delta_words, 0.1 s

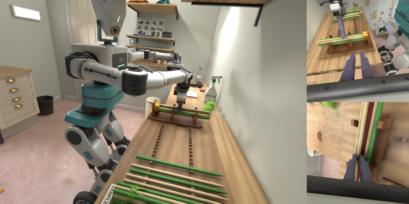R 195 355 824, 12 86 49, -17 50 -85, 11. L 166 250 1081, -19 58 -80, -97 0 23, 16. Base. Camera 467, 3 38 93, 100 -8 0

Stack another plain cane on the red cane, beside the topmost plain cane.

R left 9 down 1 away 1 tipaway 0 close 3 L up 1 B500500500
